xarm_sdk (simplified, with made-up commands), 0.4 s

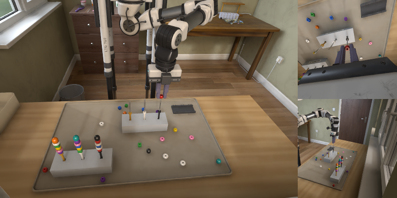R 659 95 953, 0 0 -100, 0 100 0, 15. Base. Camera 1180 -34 1366, -76 12 -63, 11 99 5
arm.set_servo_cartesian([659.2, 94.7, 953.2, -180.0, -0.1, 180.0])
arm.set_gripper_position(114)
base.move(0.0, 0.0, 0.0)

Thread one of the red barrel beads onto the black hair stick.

arm.set_servo_cartesian([660.0, 93.8, 922.1, -180.0, 0.0, 180.0])
arm.set_gripper_position(3)
base.move(-0.3, 0.1, 0.0)
